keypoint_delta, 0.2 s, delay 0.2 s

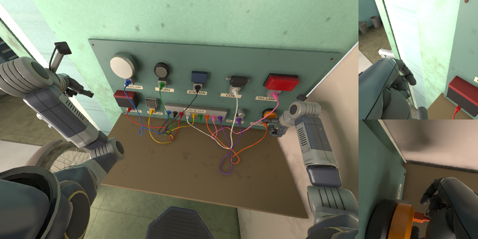R 468 561 435, -41 71 57, 72 63 -28, 25, tips 17 19 106, 16 75 108, 7 44 74, -10 40 65, -22 40 59. L -363 319 418, 27 86 43, 81 4 -59, 25, tips 17 -19 106, 17 -75 108, 7 -43 75, -10 -40 66, -21 -39 59. Base. Camera 655, 0 76 65, 100 0 0

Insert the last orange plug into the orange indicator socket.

R506483457503505496498498500t499500500i500500501m500500499r500500500l500500501 L500500500504500497497500503t500500501i499499500m500500500l500500500 B500500500
